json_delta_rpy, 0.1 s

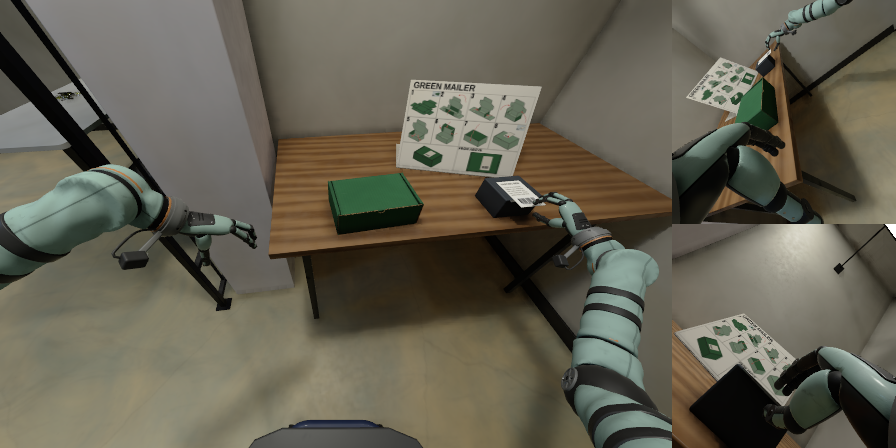R 644 -553 859, 82 11 -56, 56 7 83, 21, tips 13 23 104, 17 56 105, 3 58 105. L 468 215 906, 0 0 -100, -50 87 0, 80, tips 13 7 104, 18 -86 105, 3 -85 105. Base. Head 0 34. Camera 200 -1 1280, 68 0 -73, 0 -100 0

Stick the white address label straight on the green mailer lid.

{"right": {"position": {"x": 7.6, "y": 0.6, "z": -0.4}, "grip": 0.32}}
